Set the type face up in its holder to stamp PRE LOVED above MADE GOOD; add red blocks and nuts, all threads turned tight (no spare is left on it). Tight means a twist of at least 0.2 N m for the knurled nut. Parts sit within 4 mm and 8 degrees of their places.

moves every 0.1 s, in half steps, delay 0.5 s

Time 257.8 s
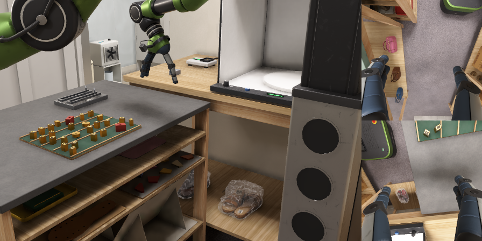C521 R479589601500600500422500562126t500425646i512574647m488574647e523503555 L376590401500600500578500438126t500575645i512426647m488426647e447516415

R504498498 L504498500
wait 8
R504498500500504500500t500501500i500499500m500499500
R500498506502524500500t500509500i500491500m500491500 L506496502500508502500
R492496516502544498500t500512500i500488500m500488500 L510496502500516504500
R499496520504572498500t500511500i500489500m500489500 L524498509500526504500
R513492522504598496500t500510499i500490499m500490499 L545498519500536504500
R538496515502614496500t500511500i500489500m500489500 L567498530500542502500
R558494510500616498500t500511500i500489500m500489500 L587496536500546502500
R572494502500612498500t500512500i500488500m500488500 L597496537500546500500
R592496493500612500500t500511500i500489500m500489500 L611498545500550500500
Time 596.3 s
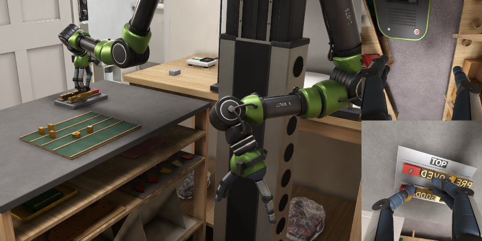C521 R396616659500600500475500403034t500477644i512528647m488528646e456564585 L539635461500600500573500432126t500575645i512426647m488426647e609564491

R484500500t500495501
R486500502t500495501
R486500506t500494501
R486498508
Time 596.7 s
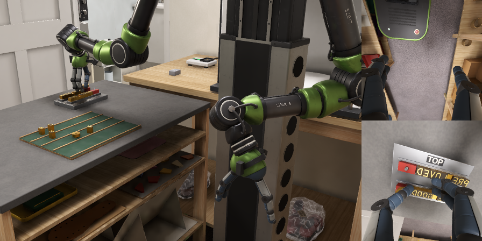C521 R394616658501600500475500403037t500474645i512528647m488528646e455563585 L539635461500600500573500432126t500575645i512426647m488426647e609564491

R488498512t500493501
R490500514
R494500514t500492502
R496500516
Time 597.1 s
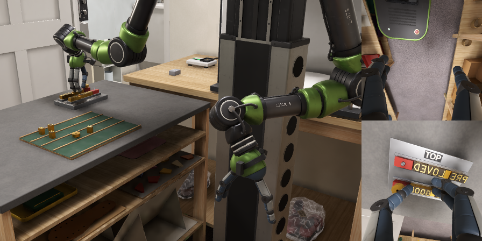C521 R391616657500600500475500403038t500473645i512528647m488528646e453563586 L539635461500600500573500432126t500575645i512426647m488426647e609564491

R500500518t500491502
R503500520
R505500520t500490501
R509500520
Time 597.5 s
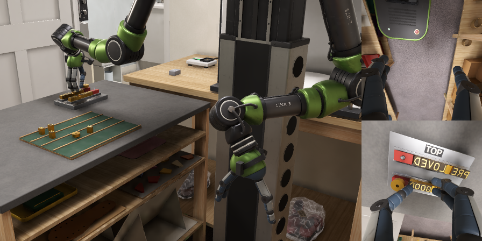C521 R389615659500600500475500403038t500473645i512528647m488528646e451561587 L539635461500600500573500432126t500575645i512426647m488426647e609564491

R512500518t500490501
R514500516
R516500514
R518500510t500499500
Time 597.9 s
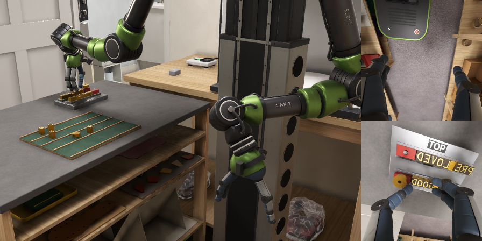C521 R388615661500600500475500403039t500472646i512528647m488528646e450560589 L539635461500600500573500432126t500575645i512426647m488426647e609564491

R516498508t500502500
R516498506t500504499
R516498504t500505499
R518500502t500506499
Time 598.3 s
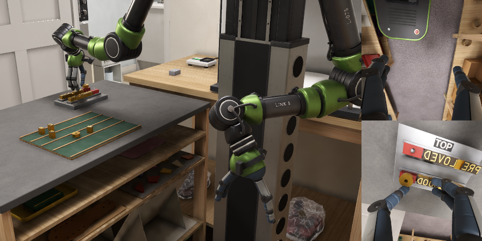C521 R389616664500600500475500403047t500464647i512528647m488528646e450559590 L539635462500600500573500432126t500575645i512426647m488426647e609564491

R518500500t500507499
R520500495t500507499
R520498491t500508499
R518498490t500508499
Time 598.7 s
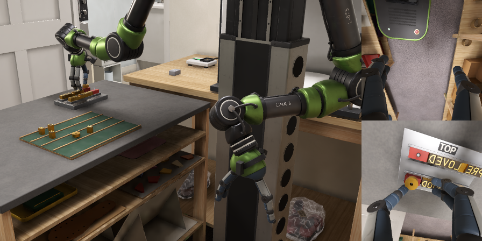C521 R391616666500600500475500403046t500465646i512528647m488528646e451560591 L539635462500600500573500432126t500575645i512426647m488426647e609564491

R516498488t500509499
R512500486t500510499
R510500484t500511498
R508500482t500511498
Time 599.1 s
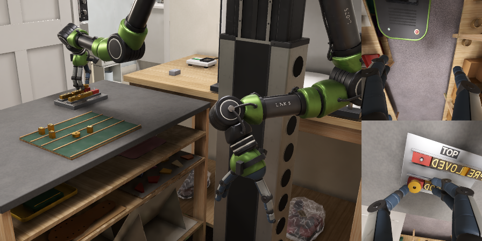C521 R394616666500600500475500403045t500466646i512528647m488528646e453561590 L539635462500600500573500432126t500575645i512426647m488426647e609564491

R505500480t500511498
R501498480t500511498
R495498480t500511498
R491498480
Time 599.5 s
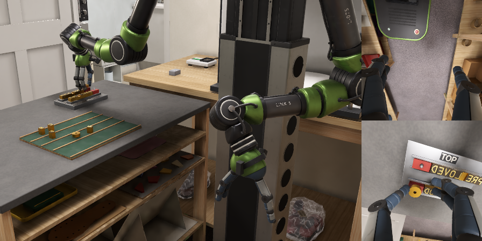C521 R396616665500600500475500403043t500468646i512528647m488528646e455562588 L539635462500600500573500432126t500575645i512426647m488426647e609564491

R490498482
R488498484t500504499
R488500486t500501500
R488498488t500498500
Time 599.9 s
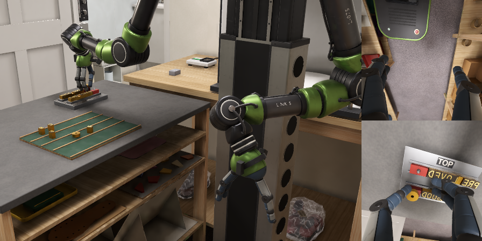C521 R398616662501600500474500403039t500472645i512528647m488528646e456563586 L539635462500600500573500432126t500575645i512426647m488426647e609564491

R488498488t500496500
R488498490t500495501
R486498492t500495501
R486498494t500495501
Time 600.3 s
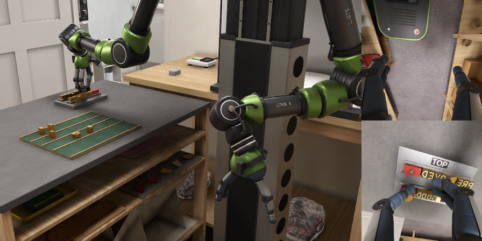C521 R396616659500600500475500403032t500479644i512528647m488528646e456564585 L539635461500600500573500432126t500575645i512426647m488426647e609564491

R484498498t500495501
R484498502t500495501
R484500504t500495501
R486500508t500494501
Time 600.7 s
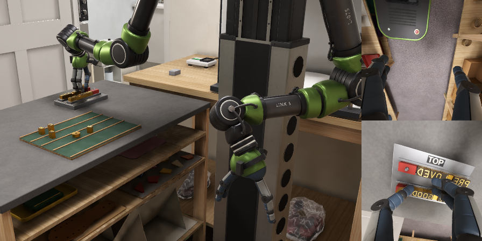C521 R394616658501600500475500403036t500475645i512528647m488528646e455564585 L539635461500600500573500432126t500575645i512426647m488426647e609564491

R486500510
R488500514t500493501
R488500516
R494500516t500492502
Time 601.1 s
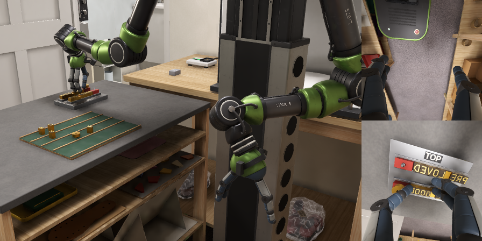C521 R391616657501600500475500403037t500474645i512528647m488528646e453563585 L539635461500600500573500432126t500575645i512426647m488426647e609564491

R496500518t500491502
R500500518t500490502
R501500520t500489502
R505502520t500488502
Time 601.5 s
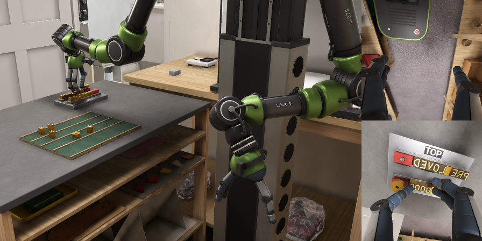C521 R389616659500600500475500403037t500474645i512528647m488528646e451561587 L539635461500600500573500432126t500575645i512426647m488426647e609564491

R509502520
R513500520t500488501
R516500518
R520500517
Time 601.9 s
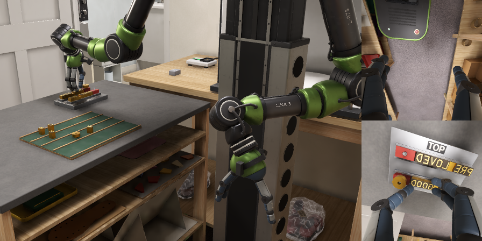C521 R388616661500600500475500403037t500474645i512528647m488528646e450560589 L539635461500600500573500432126t500575645i512426647m488426647e609564491

R520500513
R518498508t500498500
R514496504t500502500
R514498502t500507499
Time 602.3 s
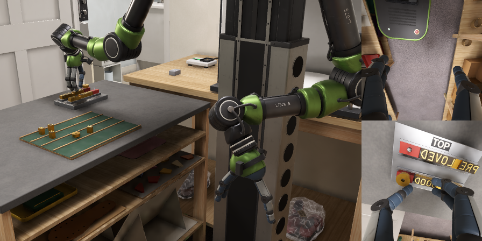C521 R388616664500600500476500403043t500468646i512528647m488528646e449559590 L539635461500600500573500432126t500575645i512426647m488426647e609564491

R514498502t500508499
R516500500t500509499
R518498496t500509499
R520498491t500509499
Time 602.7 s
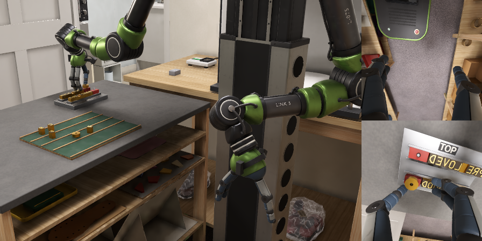C521 R391616666500600500475500403049t500462646i512528647m488528646e451560591 L539635462500600500573500432126t500575645i512426647m488426647e609564491

R520498487t500509499
R516498486t500510498
R512500484
R510500482t500511498
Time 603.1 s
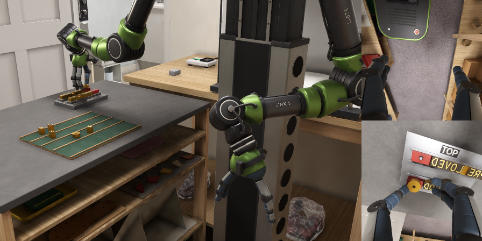C521 R393616666500600500475500403045t500466646i512528647m488528646e452561590 L539635462500600500573500432126t500575645i512426647m488426647e609564491

R507500480t500511498
R503500480t500511498
R499500480t500511498
R495500478t500512498
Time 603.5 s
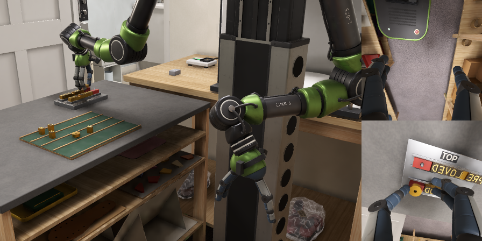C521 R396616665500600500475500403043t500468646i512528647m488528646e454562589 L539635462500600500573500432126t500575645i512426647m488426647e609564491

R491498478
R487498480
R486498482
R488498486t500501499
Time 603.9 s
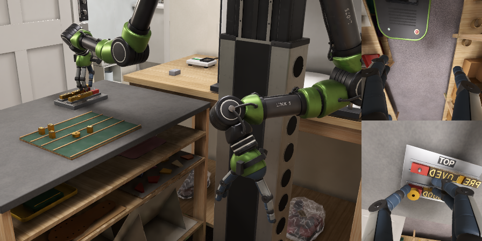C521 R398616663500600500474500403040t500471646i512528647m488528646e456563587 L539635462500600500573500432126t500575645i512426647m488426647e609564491

R486498488t500499500
R488498490t500496500
R488498490t500493501
R488498492t500492501
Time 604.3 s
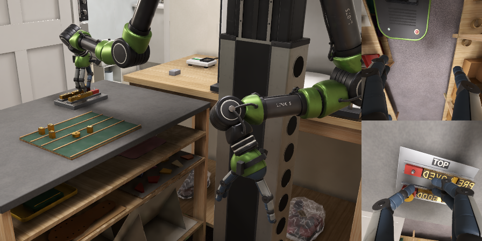C521 R397616660501600500474500403033t500478645i512528647m488528646e456564585 L539635461500600500573500432126t500575645i512426647m488426647e609564491

R488500492t500493502
R492500490t500493502
R494500488
R496500490t500495501
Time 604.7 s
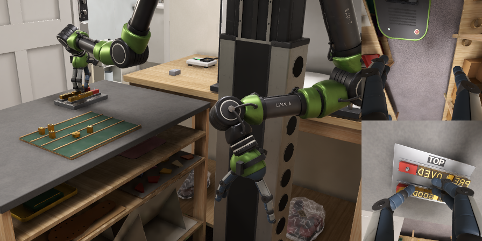C521 R394616658500600500475500403035t500476644i512528647m488528646e455564585 L539635461500600500573500432126t500575645i512426647m488426647e609564491

hold
hold
R502498498
Rt500499500
